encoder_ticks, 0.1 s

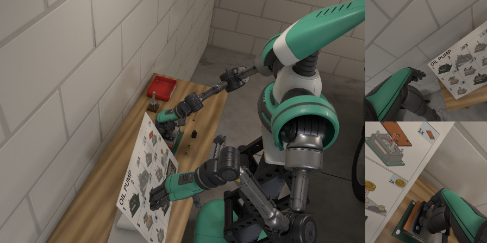R joints 36 24 -58 108 8 -92 68, 457 -42 91, 0 0 -100, 98 -18 0, 7, tips 15 31 124, 16 61 125, 7 44 69, -10 40 61, -21 40 55. L joints 2 57 41 118 66 -101 4, 373 465 342, 0 0 -100, -100 0 0, 96, tips 15 12 123, 21 -106 124, 4 -106 125, -13 -107 122, -28 -104 102. Torso joints 370. Base. Camera 390 1023 1132, 0 -74 -67, -99 -9 11
2457,2322,1389,3278,2137,1004,2820,7,15,31,124,16,61,125,7,44,69,-10,40,61,-21,40,55,2067,2691,2515,3387,2800,897,2092,96,15,12,123,21,-106,124,4,-106,125,-13,-107,122,-28,-104,102,370,0,0,2048

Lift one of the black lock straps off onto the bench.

2464,2320,1396,3288,2144,990,2815,0,16,43,120,18,49,121,7,44,67,-10,40,59,-21,40,54,2066,2691,2515,3387,2800,897,2092,96,15,12,123,21,-106,124,4,-106,125,-13,-107,122,-28,-104,102,370,0,0,2048
